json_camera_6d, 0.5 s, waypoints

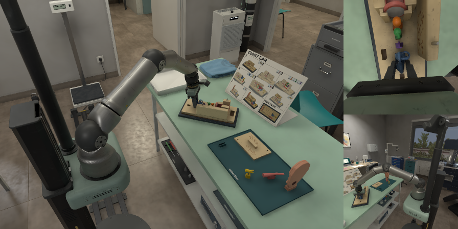R 143 -61 1452, 19 80 57, -33 60 -73, 27. Base. Camera 920, -2 -78 -63
{"arm": {"position": [0.143, -0.061, 1.452], "rotation": [0.926, 0.050, -0.374, -0.329, 0.595, -0.733], "gripper": 0.027}, "base": [0.000, 0.000, 0.000]}

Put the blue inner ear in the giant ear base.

{"arm": {"position": [0.143, -0.059, 1.453], "rotation": [0.926, 0.050, -0.374, -0.328, 0.596, -0.733], "gripper": 0.041}, "base": [0.000, 0.000, 0.000]}
